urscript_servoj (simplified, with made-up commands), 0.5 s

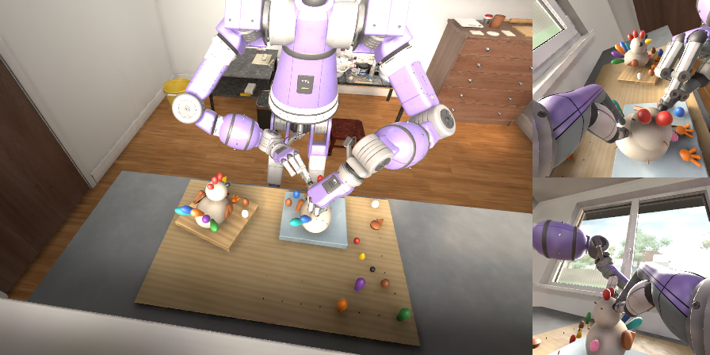R joints 52 38 -107 114 -84 -70 137, 338 32 146, 65 65 -41, 55 -2 84, 0, tips 13 41 125, 17 50 125, 7 44 68, -10 41 60. L joints 53 38 -48 106 64 -70 -10, 425 66 120, -11 0 -99, -49 87 6, 0, tips 14 -36 125, 16 -58 126, 6 -44 74, -10 -40 66. Torso joints 499. Base. Camera 911 -10 728, -69 -10 -72, -14 99 0
right: servoj([0.9046, 0.6711, -1.8707, 1.9984, -1.4588, -1.2260, 2.3856])
right: rq_move(255)
right: set_thumb([0.013, 0.041, 0.125])
right: set_index([0.017, 0.050, 0.125])
right: set_middle([0.007, 0.044, 0.068])
right: set_ring([-0.010, 0.041, 0.060])
left: servoj([0.9253, 0.6569, -0.8379, 1.8553, 1.1120, -1.2243, -0.1763])
left: rq_move(255)
left: set_thumb([0.014, -0.036, 0.125])
left: set_index([0.016, -0.058, 0.126])
left: set_middle([0.006, -0.044, 0.074])
left: set_ring([-0.010, -0.040, 0.066])
set_torso([0.499])
set_base([0.000, 0.000, 0.0000])

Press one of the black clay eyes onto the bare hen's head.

right: servoj([0.9209, 0.7212, -1.9038, 2.0480, -1.4726, -1.2432, 2.3895])
right: set_thumb([0.015, 0.036, 0.125])
right: set_index([0.016, 0.058, 0.125])
right: set_middle([0.006, 0.044, 0.074])
right: set_ring([-0.010, 0.041, 0.066])
left: servoj([0.9407, 0.6713, -0.8200, 1.8638, 1.1280, -1.2388, -0.1652])
left: rq_move(171)
left: set_thumb([0.016, -0.013, 0.123])
left: set_index([0.015, -0.077, 0.125])
set_base([0.001, 0.000, 0.0008])
